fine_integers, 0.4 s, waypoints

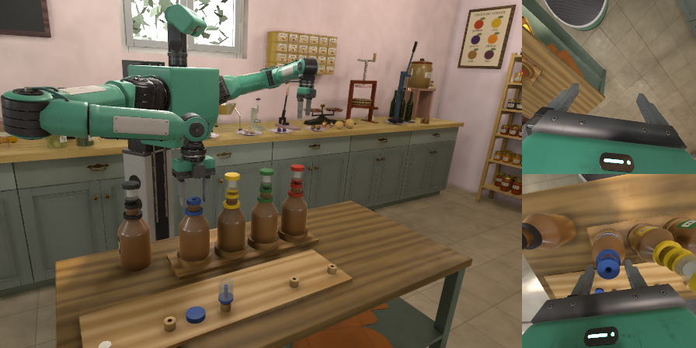R 391 -383 209, 0 0 -100, 55 83 0, 57. L 462 384 381, 0 0 -100, 0 100 0, 110. Base. Camera 928 -1142 578, -38 87 -30, 91 41 4
39092,-38265,20900,-9052,-30076,18,5733,46202,38396,38123,7,-31400,13,11000,0,0,0

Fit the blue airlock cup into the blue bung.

40510,-39410,23159,-9060,-30088,18,5733,46210,38393,38096,6,-31410,12,11000,-9,-4,1
